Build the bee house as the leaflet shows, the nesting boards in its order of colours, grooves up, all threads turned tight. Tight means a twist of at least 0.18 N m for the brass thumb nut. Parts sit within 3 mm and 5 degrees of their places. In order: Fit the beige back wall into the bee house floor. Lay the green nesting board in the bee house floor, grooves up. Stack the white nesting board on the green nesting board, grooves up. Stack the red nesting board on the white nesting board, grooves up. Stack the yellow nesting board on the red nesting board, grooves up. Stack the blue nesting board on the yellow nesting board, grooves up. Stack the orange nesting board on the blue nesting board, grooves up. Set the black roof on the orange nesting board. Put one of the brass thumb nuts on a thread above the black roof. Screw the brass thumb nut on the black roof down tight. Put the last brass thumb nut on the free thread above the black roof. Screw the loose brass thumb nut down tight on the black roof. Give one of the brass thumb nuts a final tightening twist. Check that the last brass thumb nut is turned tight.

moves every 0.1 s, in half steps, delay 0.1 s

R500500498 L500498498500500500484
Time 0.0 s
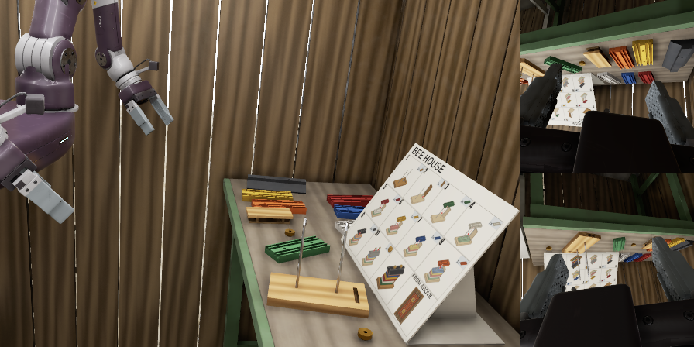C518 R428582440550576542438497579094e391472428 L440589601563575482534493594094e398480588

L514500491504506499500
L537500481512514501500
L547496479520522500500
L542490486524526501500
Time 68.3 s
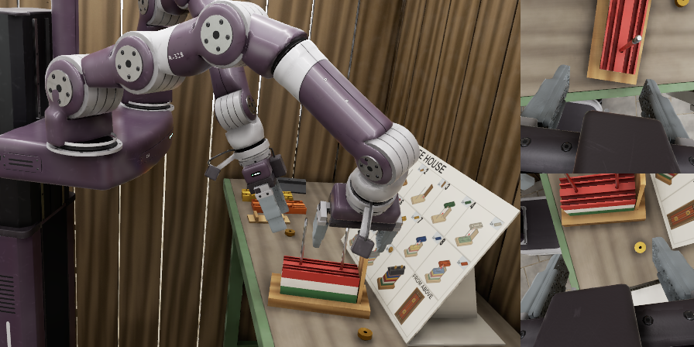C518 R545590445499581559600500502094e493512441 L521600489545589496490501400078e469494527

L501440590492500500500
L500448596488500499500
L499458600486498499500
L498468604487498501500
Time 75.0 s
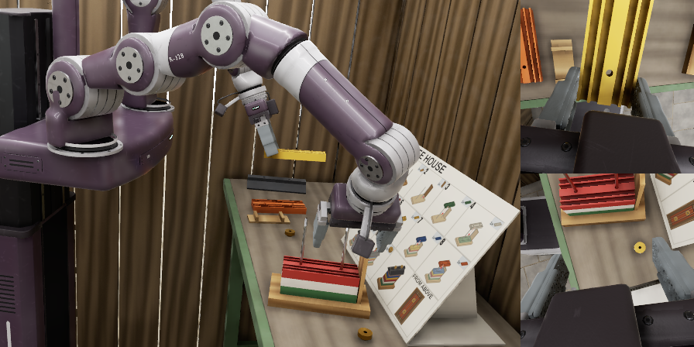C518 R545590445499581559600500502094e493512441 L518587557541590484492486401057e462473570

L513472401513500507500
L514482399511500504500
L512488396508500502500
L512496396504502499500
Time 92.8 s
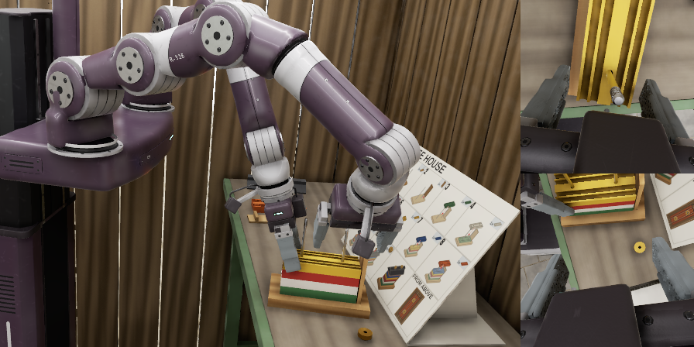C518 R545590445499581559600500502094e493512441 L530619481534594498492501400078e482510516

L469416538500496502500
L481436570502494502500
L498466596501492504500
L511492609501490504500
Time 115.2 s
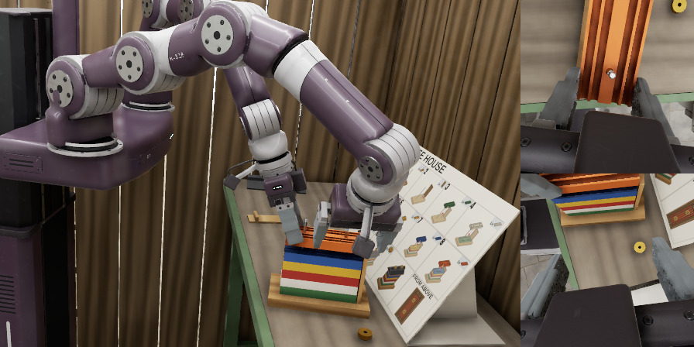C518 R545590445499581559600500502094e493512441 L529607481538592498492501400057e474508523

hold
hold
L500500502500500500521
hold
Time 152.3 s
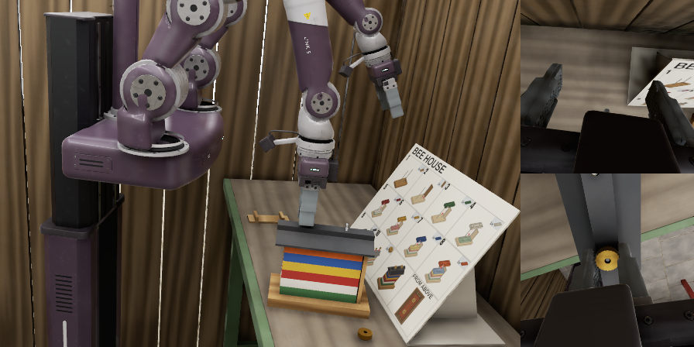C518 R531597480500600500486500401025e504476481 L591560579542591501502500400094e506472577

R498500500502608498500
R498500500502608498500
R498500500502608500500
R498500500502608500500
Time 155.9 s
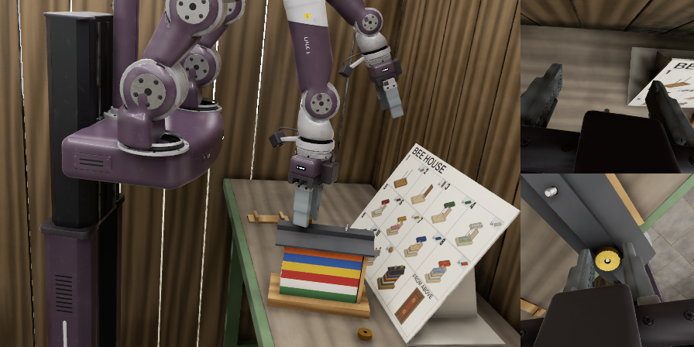C518 R531598480501600500457501409033e504476481 L591560579541591501502500400094e506472577

R496498499498398500500
R496498501500398500500
R498500502500398500500
R498500500498398500500
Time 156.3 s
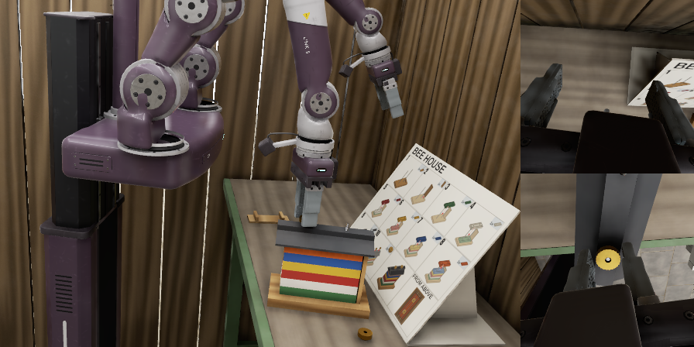C518 R531598480501600501534500406033e504476481 L591560579542591501502500400094e506472577

R498498500498398500500
R498498500500398500500
R498498500500398500500
R498498500498398500500
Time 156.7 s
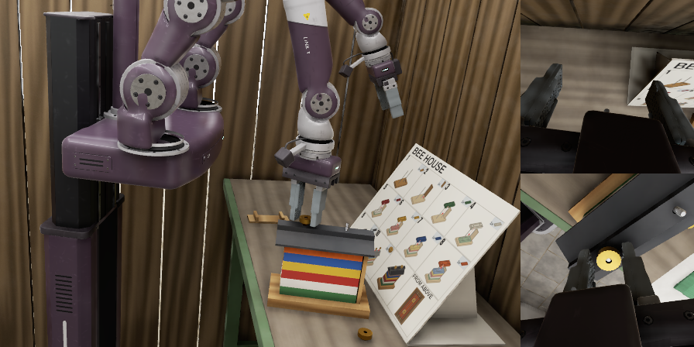C518 R531598480500600501590500457033e504476481 L591560579542591501502500400094e506472577

R498498500498398498500
R498498500500398498500
R498498500500398500500
R498498500498398500500
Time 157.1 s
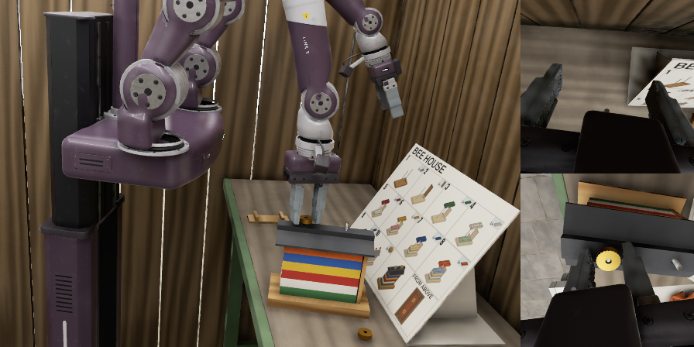C518 R531597480501600501594499534033e503476481 L591560579542591501502500400094e506472577

R498498500498398500500
R498498500500398500500
R498498500500406500500
R498500500500442498500
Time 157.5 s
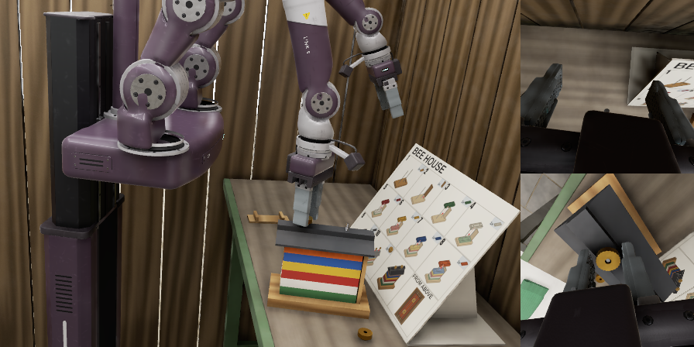C518 R531597480500600500544500590033e503476481 L591560579542591501502500400094e506472577

R498500500500480498500
R498498500
hold
R498498500500500500467
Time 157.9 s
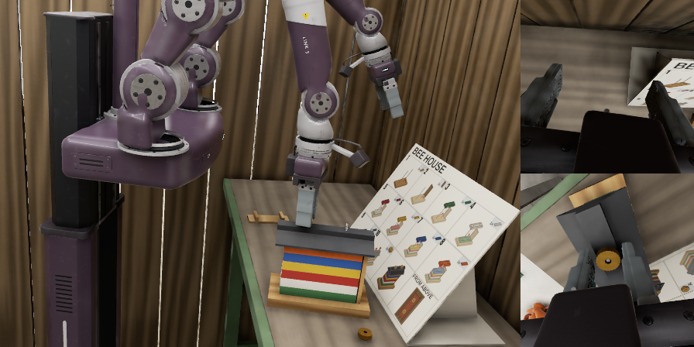C518 R531597480501600501527499596033e503476481 L591560579542591501502500400094e506472577

hold
hold
hold
R498500500500508500500
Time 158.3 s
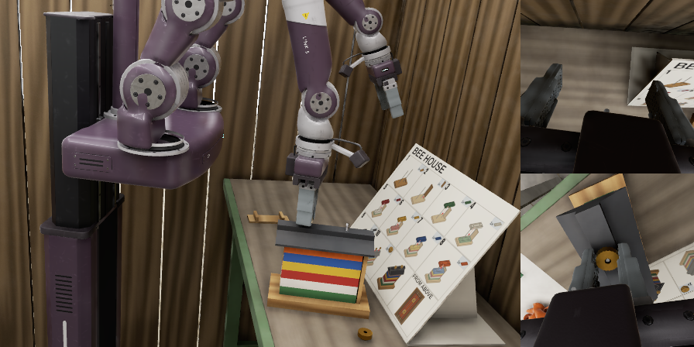C518 R531597480501600501527499596025e503476481 L591560579542591501502500400094e506472577

R498500500500548500500
R498500500500588500500
R498500500500606500500
R498500500502608500500
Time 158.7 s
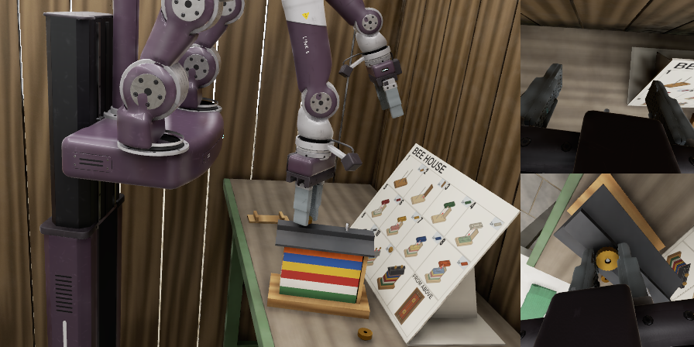C518 R531597480501600500567499574025e503476481 L591560579542591501502500400094e506472577

R498500500502608500500
R498500500502610500500
R498500500500610500500
R498500500500608500500
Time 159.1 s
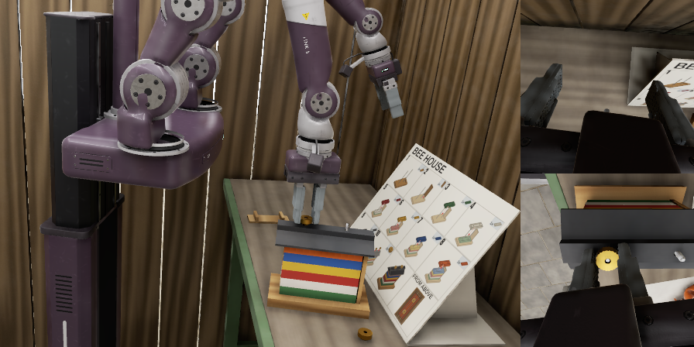C518 R531597480501600500600499500025e503477481 L591560579541591501502500400094e506472577

R498500500502608500500
R496500499502610500500
R496500499502610500500
R496500499502610500500
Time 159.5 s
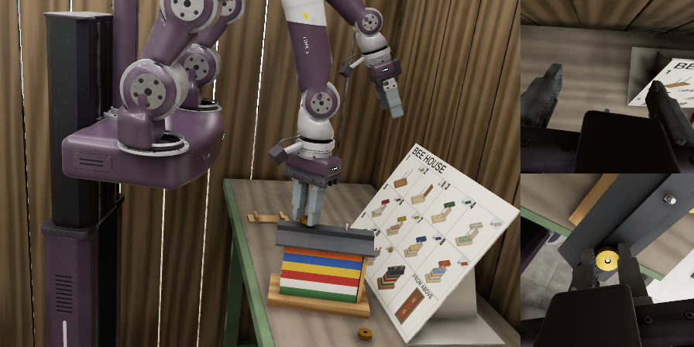C518 R531597480501600500567500426025e503477481 L591560579541591501502500400094e506472577

R496500499502610500500
R496500499502608500500
R496500499502608500500
R496500501502610500500
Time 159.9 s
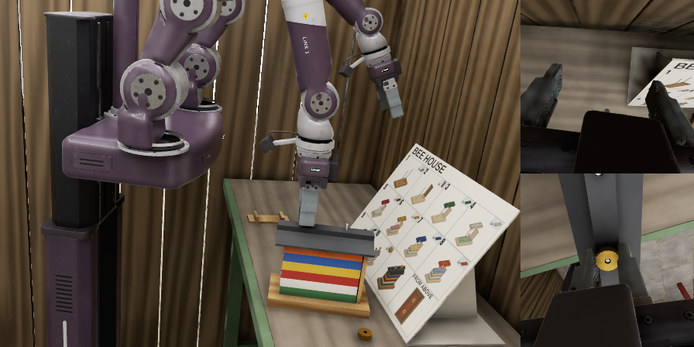C518 R531598480501600500490500400025e503477481 L591560579541591501502500400094e506472577

R496500501502610500500
R496500501502608500500
R496500501502608500500
R498500502502610500500
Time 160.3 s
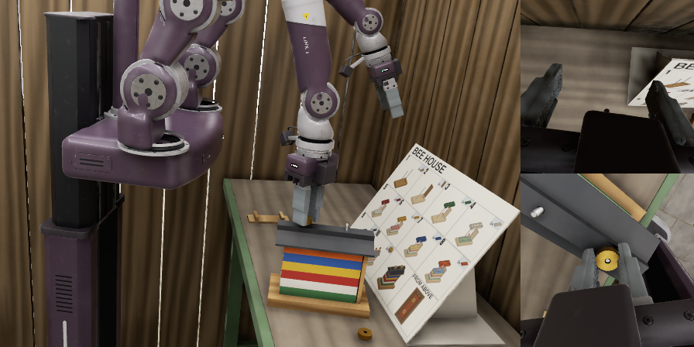C518 R531598480501600500426501433025e503477481 L591560579541591501502500400094e506472577

R498500502502610500500
R498500502502608500500
R498500502502608498500
R498500502502610498500
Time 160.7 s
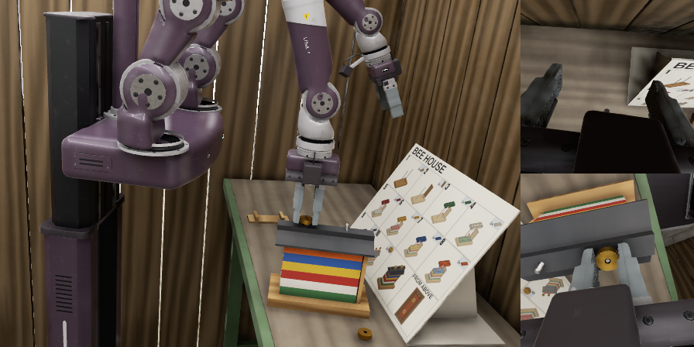C518 R531598480500600500402500520025e503477481 L591560579542591501502500400094e506472577

R498500502502610500500
R498500502500608500500
R498500502500608500500e508498500 Le502502500
R498500500502602500500
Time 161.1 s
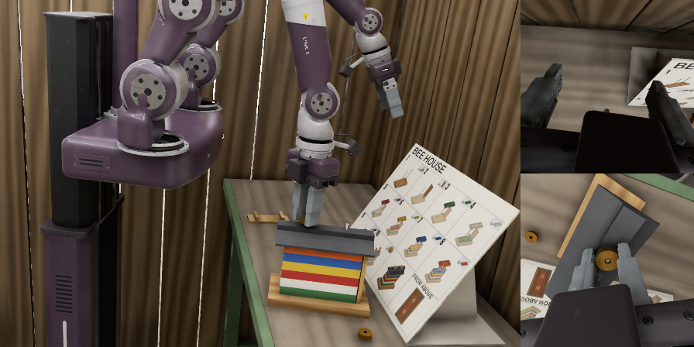C518 R531598480501600500449500586025e503477481 L591560579541591501502500400094e506472577

R498500500502564500500
R498500500500522500500
hold
hold
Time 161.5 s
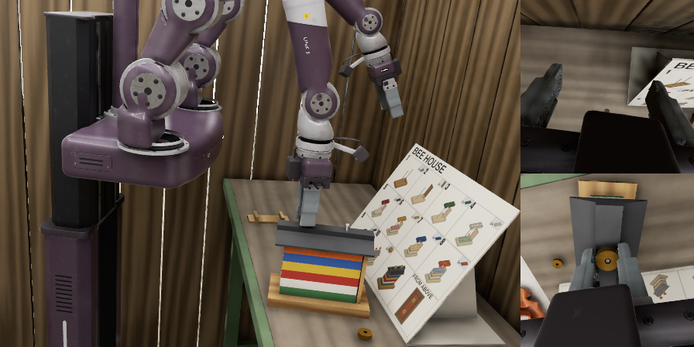C518 R531598480501600500486500599025e503477481 L591560579542591501502500400094e506472577

R498500500500500500510
R498500500500500500509
hold
hold
R498498502500492500500
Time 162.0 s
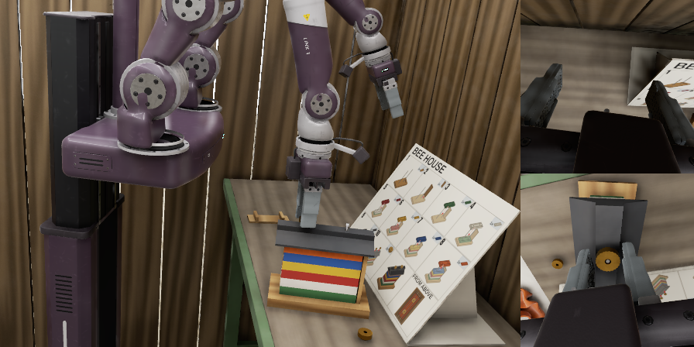C518 R531598480500600500486500599034e504477481 L591560579541591501502500400094e506472577

R498498502500456500500
R498498500500418500500
R498498500498400498500
R498498500498398498500
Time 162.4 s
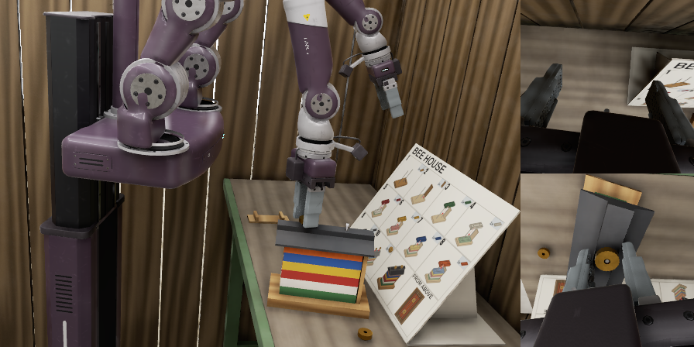C518 R531598480500600500455500589034e504477481 L591560579542591501502500400094e506472577

R498498500500398500500
R498498500500398500500
R498498500500398500500
R498498500498398500500
